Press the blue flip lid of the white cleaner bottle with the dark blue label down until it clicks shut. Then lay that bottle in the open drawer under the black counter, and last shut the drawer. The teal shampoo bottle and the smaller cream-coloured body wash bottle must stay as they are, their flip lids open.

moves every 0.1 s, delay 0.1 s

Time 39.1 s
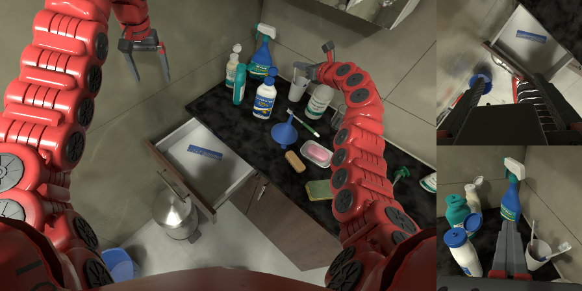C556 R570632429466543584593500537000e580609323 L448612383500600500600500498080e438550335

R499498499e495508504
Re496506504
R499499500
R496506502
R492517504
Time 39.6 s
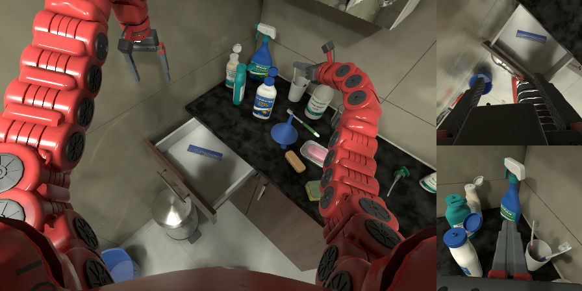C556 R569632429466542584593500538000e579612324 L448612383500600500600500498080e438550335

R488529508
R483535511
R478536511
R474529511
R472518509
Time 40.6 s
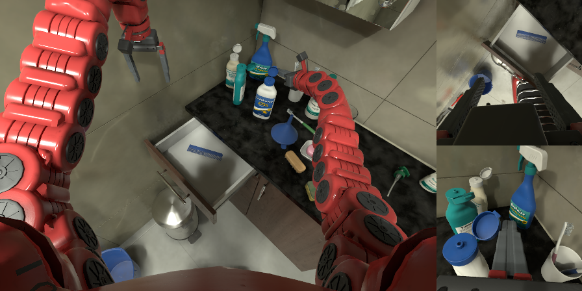C556 R556643436466542584593500537000e570613328 L448612383500600500600500498080e438550335

R494474487500501500500
R493477485499503500500
R490483482497507499500
R487487482496510499500
R485493482495515499500
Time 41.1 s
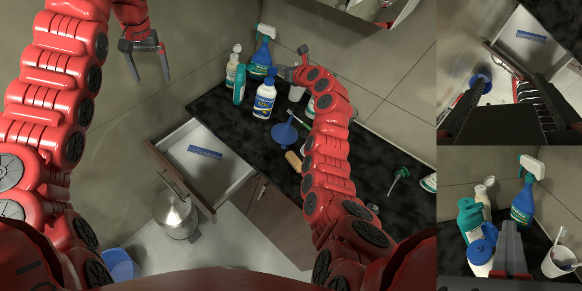C556 R553635430472545585595500532000e563617324 L448612383500600500600500498080e438550335

R484498483494518499500e453510491
R486502484493519499500
R488507484494517499500
R492508485496512499500
R494510486
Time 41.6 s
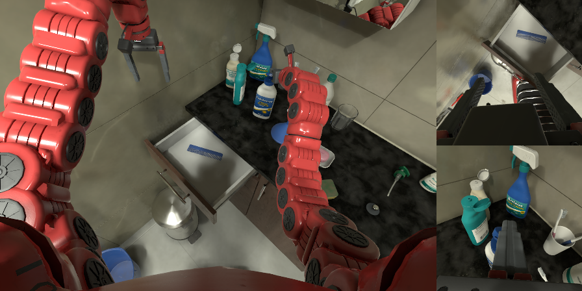C556 R548636424492552585600500510000e547621320 L448612383500600500600500498080e438550335

R496510488
R497510490
hold
R499504496
R499499499
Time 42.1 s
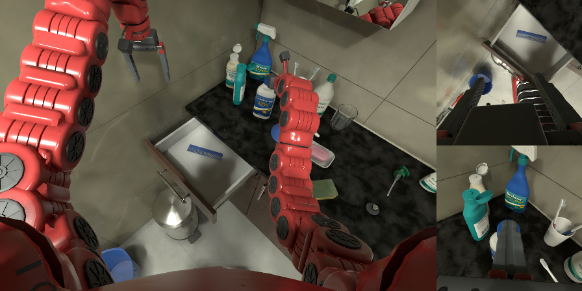C556 R547638421494552585600500507000e544624318 L448611383500600500600500498080e438550336

R500494500
R500491500
R500488500
R500489499500500500500
hold
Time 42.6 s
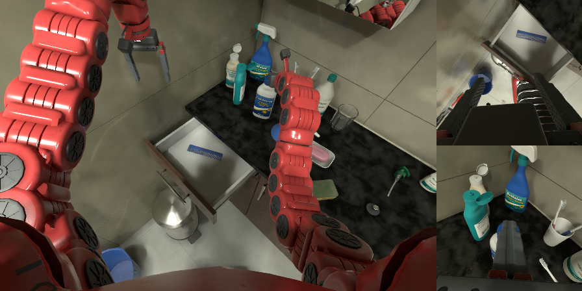C556 R546636420494553585600500507000e543622318 L448612383500600500600500498080e438550335

hold
hold
hold
hold
hold
R500497498
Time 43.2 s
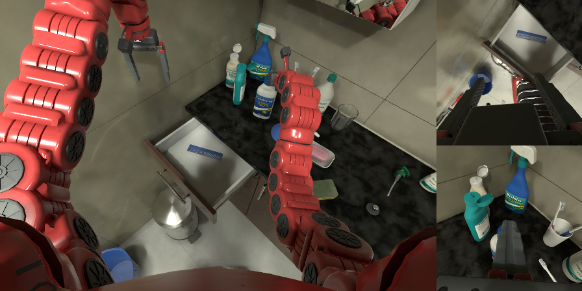C556 R546635420494553585600500507000e543622318 L448612383500600500600500498080e438550335

hold
R500498498
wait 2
R500498499499500500540
R501498500497500500540
R501498501496500500540
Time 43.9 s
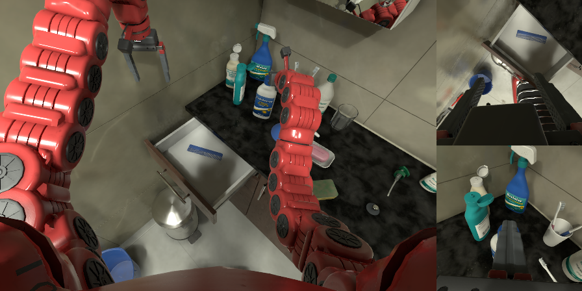C556 R546635420494553584600500507000e543621319 L448612383500600500600500498080e438550335

R502500501496500500540
R501507502497500500540
R501515503498500500531
R500521504
R500524504
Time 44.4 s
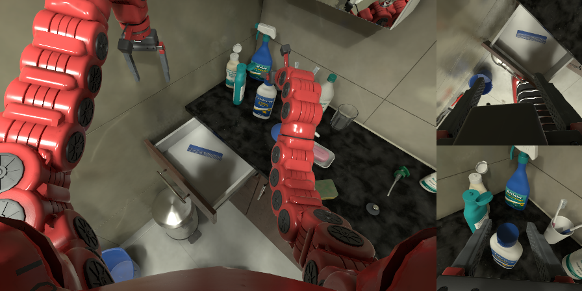C556 R547638422494557582600500507066e544620321 L448612383500600500600500498080e438550335

R500524504
R500522503
R500516502
hold
hold
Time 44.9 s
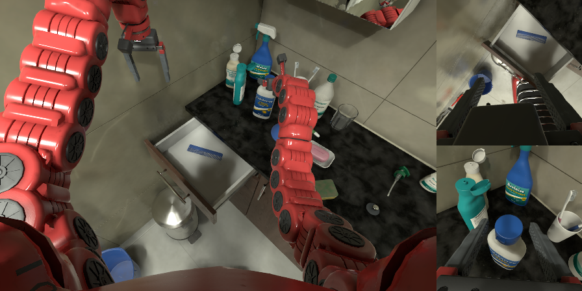C556 R547647423494558582600500507066e545624320 L448612383500600500600500498080e438550335

hold
hold
R500498499500500500460 L499508502504502500460
R500498499500500500460 L499517505509504499460
R500499499500500500460 L498528509515506499460
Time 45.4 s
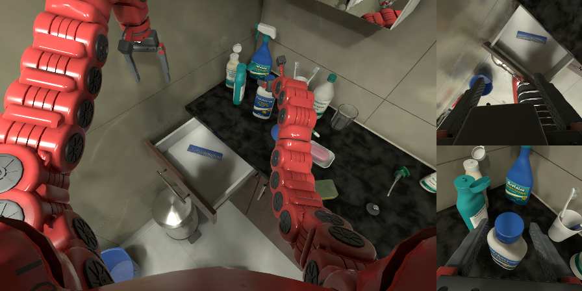C556 R546647423494558582600500507066e545624320 L448613384500600502600500497080e438550335

L498533511519508498500
R500499499500500500460e501499503 L500529510518508498460e491546475
R500498498500500500461 L502519509515507497460e499544481
L505510510512506498464e516546490
R501498499 L502509507510504498500e529550495
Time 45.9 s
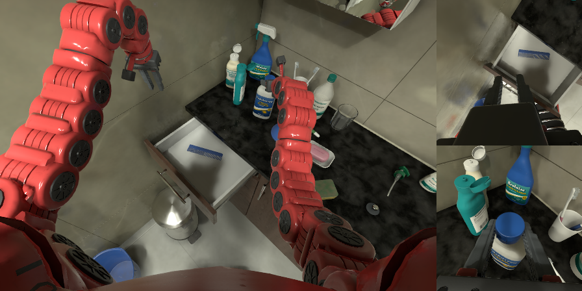C556 R546647423494557582600500507039e545624320 L448624389504597524599500486007e436570326

L500513503508502499500e535547496
R501498499 L497517500507501499500e533541495
R501494498 L498523502509503499500e535541492
R500487498 L498528507513505499500e538546489
R495482490500499500500 L499535510517507499500e538552487
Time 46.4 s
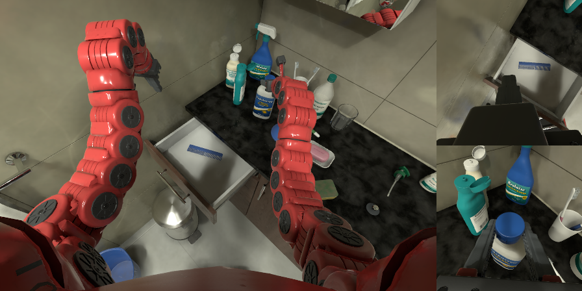C556 R546647423494558581600500507039e545623320 L448630392508593537598499482000e449588322

R486480477500497499500 L498540511520508499500e533557483
R474484462498494498500e477504481 L497542511522509499500e523561481
R465485451497492498500e469505475 L496542510523509500500e514564479
R460489445496491498500e462504472 L497540512524509500500e504563477
R458493442495490499500e459501470 L498538513525509500500
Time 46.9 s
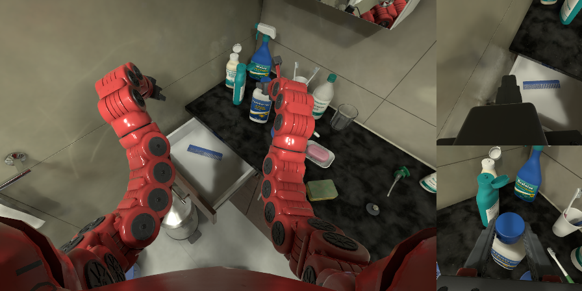C556 R537641409489560579599499515039e536625313 L446647397516578560595503470000e457611315

R455495443495490499500e456499470 L500539513525510499500
R453497445495490498500e454496470 L500539513525510499500
R450498446495490498500e450492469 L500538512525510498500
R448499447495490498500e446487467 L500538510525510497500
R447501448495490499500e445483465 L499539505524509497500
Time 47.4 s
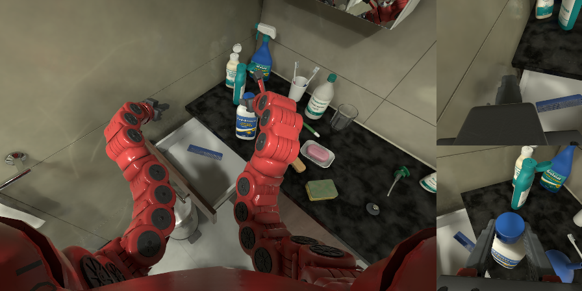C556 R518641388480566573596497528039e517623300 L447663403528556578590513458000e452630306

R447502448495490499500e445478463 L497539499522508497500
R448506449494490499500e449478461 L496536491518507497500
R451513450494490498500e458486461 L494535482513506497500
R455524453494490498500e470498462 L494531474508505497500
R460534457495490498500 L495529467503504497500
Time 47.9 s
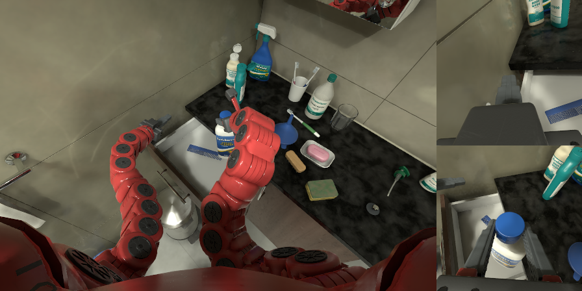C556 R499645368473571565591498541039e498618284 L446678400538536585586520453000e443645298

R466544459494490498500 L494525460499503498500
R471550461494490498500 L494524451494503498500
R479552465494490498500e503525474 L494524443491503498500
R486552468494490498500e508527479 L494525435488503498500
R494547472494492498500 L493526431487503498500
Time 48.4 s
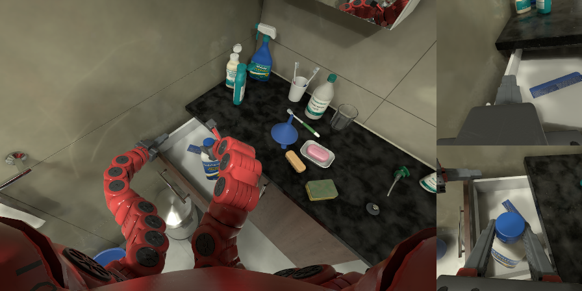C556 R487665355466575556585499553039e497627270 L443689381542541581585514449000e445652287

R499540477495493498500 L493527428486502498500
R501529483496495499500 L495529430486503498500
R501517489 L500532433486504497500
L506533443488505497500
L513536453489505496500
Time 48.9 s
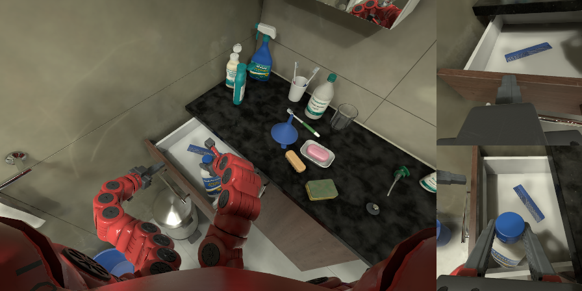C556 R487677349463578550581500559039e499632267 L441701354546553571583502445000e448657274

L519536464491506496500
L520534474493505496500
L517525483495504497500
L511516489
hold
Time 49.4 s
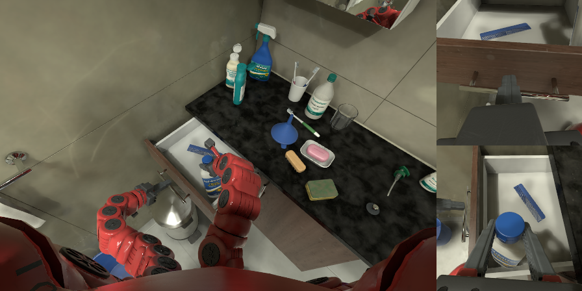C556 R487677349463578550581500559039e499632267 L448713344552557563580493440000e448661269

R501497498
L501499499
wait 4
L501497498
hold
hold
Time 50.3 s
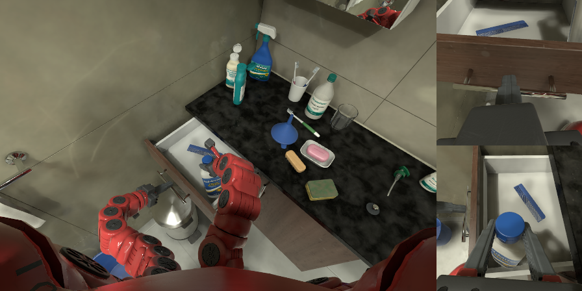C556 R487677349463578550581500559039e499632267 L448713343553557563580493440000e448661269

hold
hold
R500503499
R499510500
R497516503
R494518508500500500500
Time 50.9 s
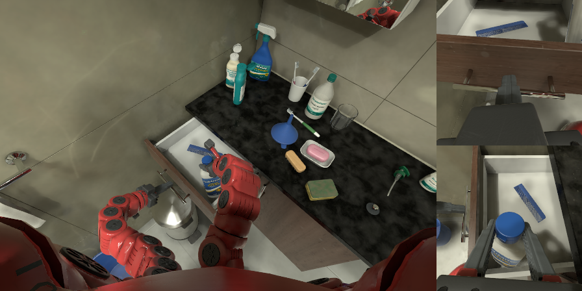C556 R486680349463578550581500559039e499633267 L449713343553557563580493440000e448661269

R485514520
R476508531501500501500
R471505540
R468507544503500502500
R468513543503500503500
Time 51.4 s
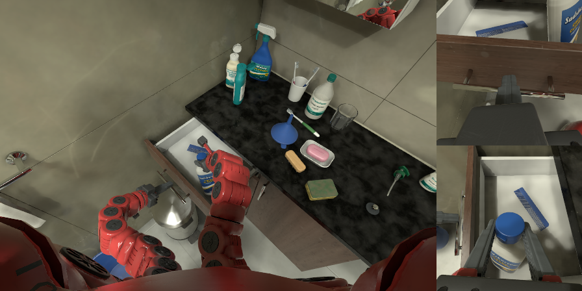C556 R478685360464578551581499559039e499634278 L448713343553557563580493440000e448661269

R470518542504500503500
R473525538503500503500
R476534532503500503500
R483542524502500504500
R489549514502500504500
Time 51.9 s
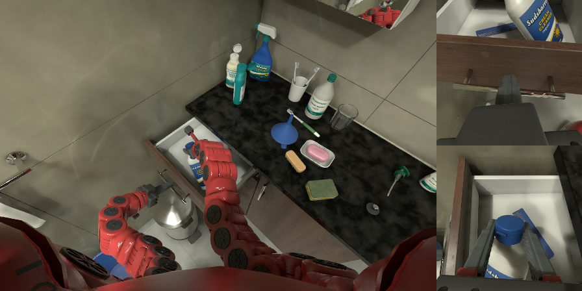C556 R465695377462575554581498559039e504638293 L449713343553557563580493440000e449661269

R496550506502500503500
R500550500
R503548496501500502500e520512524
R504545496e514509524
R504537496501500502500e509504524
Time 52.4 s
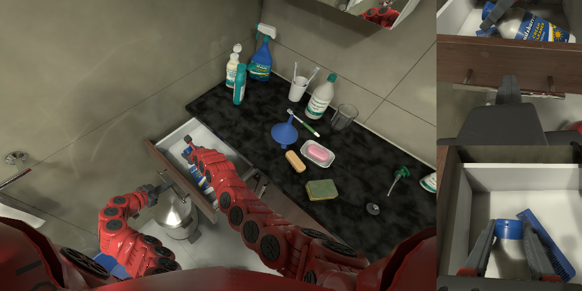C556 R462715380459572556581500559039e512644303 L449713343553557563580493440000e448661269

R505527498e503500521
R506517499e500499514
hold
hold
hold
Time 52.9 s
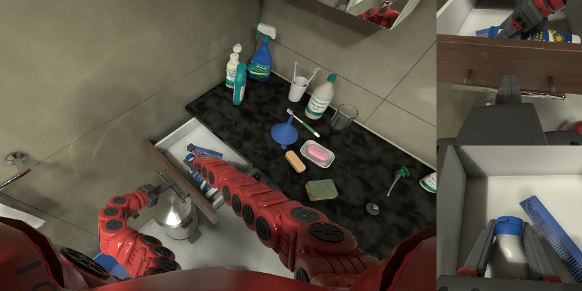C556 R464725380458572556581501559039e513644308 L449714343553557563580493440000e448661269

R501497499502500500500
hold
hold
hold
R500498498502500501527
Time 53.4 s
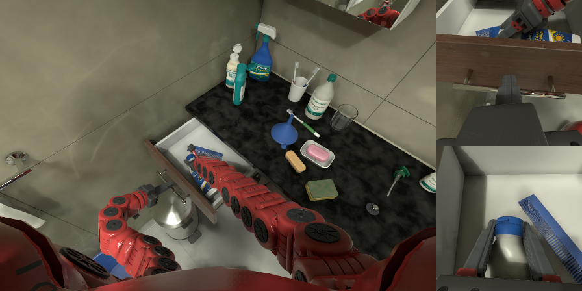C556 R464725380459572556581500559039e513645307 L448714343553557563580493440000e448661269

hold
hold
hold
hold
R500494495500499500500e503505491
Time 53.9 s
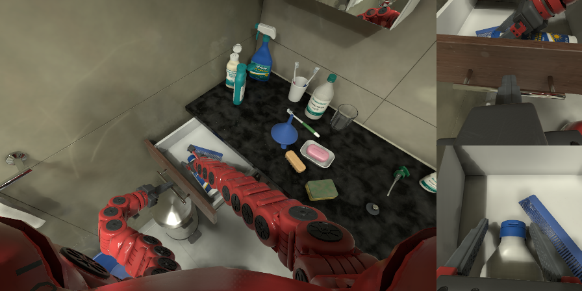C556 R464725380458571557581500559066e513644308 L449714343553557563580493440000e448661269

R502486493e505509478
R506476491e503510466
R510464488e494501459
R514454488e485491460 Le499500501
R519445493500502500500e479480466
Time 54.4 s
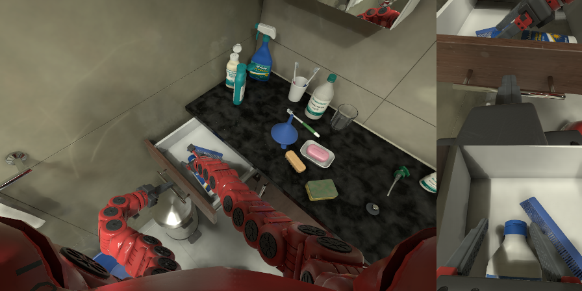C556 R465718376458571556580500560066e512647294 L448714343553557563580493440000e448661269

R523441498499502499500e479474478
R526438502498502498500e482471489
R527437504497501498500e488471498
R526434505497500498500e492470505
R524433505496500498500e496472510
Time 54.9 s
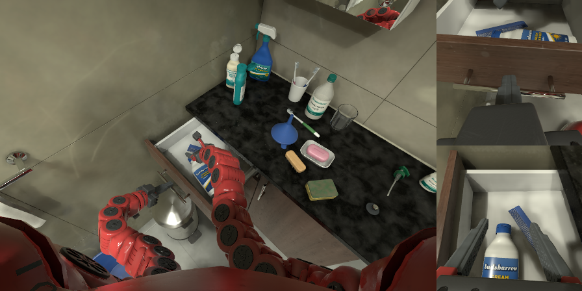C556 R473696376460572556581500559066e506639288 L449714343553557563580492440000e448661269

R522432506496500498500e499471516
R521432506496500498500
R518438507497499498500
R515449505
R510465503
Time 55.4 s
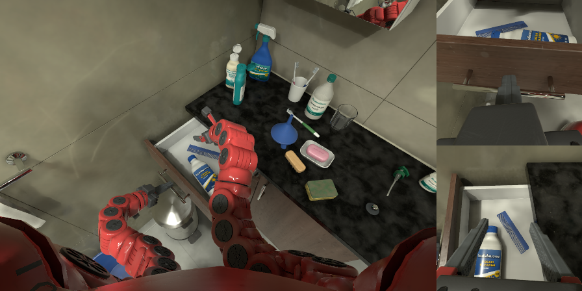C556 R484669379462576553581500558066e505625295 L448714343553557563580493440000e448661269

R504481501499499499500
hold
hold
hold
hold
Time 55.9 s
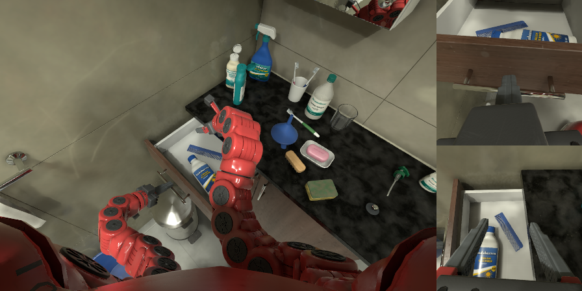C556 R485663380462576552581500559066e505623296 L448714343553557563580493440000e448661269

L506499505
L512499512
L519499520e511496515
L526499527
L535499535
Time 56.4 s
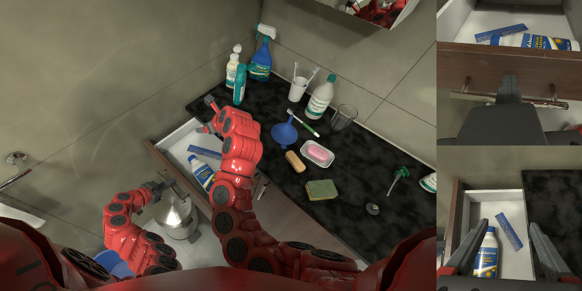C556 R485662380462576552581500559066e505622297 L453714348553557562579492440000e451660273

L545499544
L552499549
L555499550
R500499499 L556498550
L556497550
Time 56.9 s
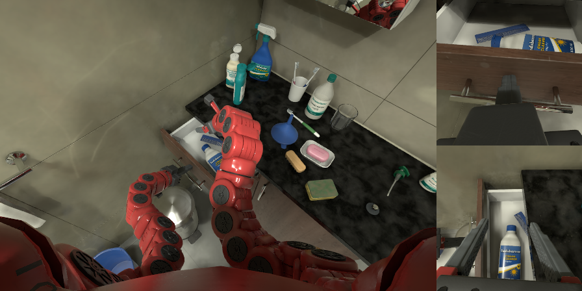C556 R486662380462576552581500559066e505622297 L471714368553558563580493440000e457656284

L557497549
L555496549501500500500
L551497544e487483545
R501499500 L546497538e485481549
L537499530e492482546
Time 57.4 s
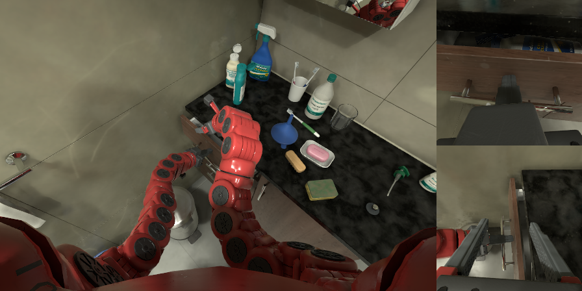C556 R485662380462576552581500559066e505622296 L491714386554556563579493439000e456652297

L526501524499499501500e502487539
L519501520
R501499499 L515498518499499501500
R501499499 L512496514
hold
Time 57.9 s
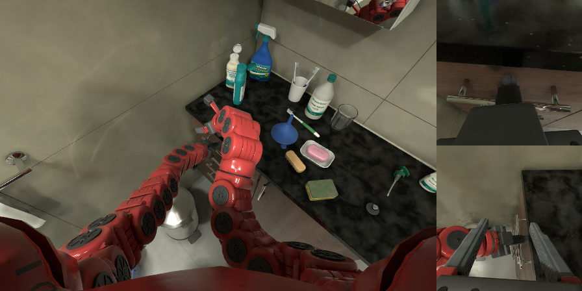C556 R485662380462576552581500559066e505622296 L502715395553557562579492439000e457647312

L499496501
L492497492
L485498484e491508481
L480496479e494513471
L479496480e497513471
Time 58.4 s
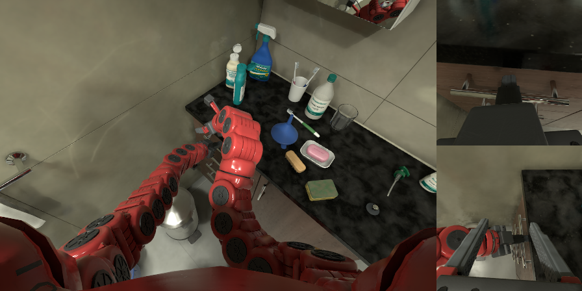C556 R485662380462576552581500559066e505622296 L499714393553558562579493439000e455648308

hold
hold
hold
hold
hold
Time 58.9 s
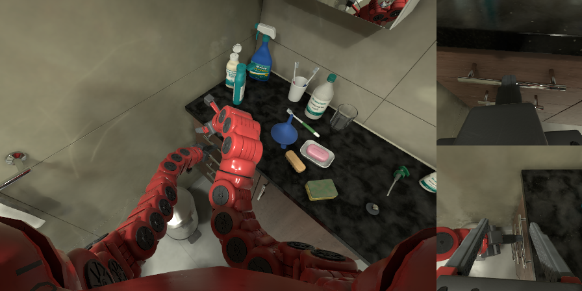C556 R485662380462576552581500559066e505622296 L495714390553558562579493440000e455650303

hold
hold
hold
L500499498
hold
L500498498
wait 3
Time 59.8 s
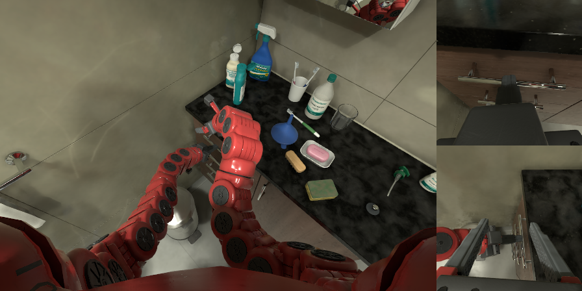C556 R485662380462576552581500559066e505622296 L495714389553558562579493440000e456650303

L493496491501500500540
L485493483501500500540
L477492477500500500540
L475491475500500500540
L474492474500500500540
